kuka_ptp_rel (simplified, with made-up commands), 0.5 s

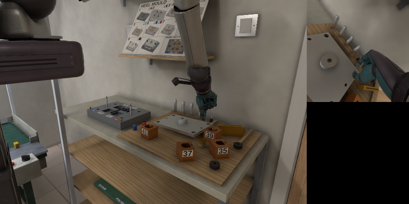R joints 27 76 23 81 -54 -6 -1, 651 -48 74, 6 -9 -99, 88 47 2, 10, tips 15 29 125, 15 65 126, 6 43 74, -10 40 66, -22 39 59. Torso joints 875. Base. Camera -9 -557 380, 58 76 -29, 80 -60 -1

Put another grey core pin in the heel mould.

PTP_REL {A1 -13.37, A2 5.97, A3 -22.38, A4 -18.94, A5 23.65, A6 9.90, A7 12.57}
GRIP(10.2)
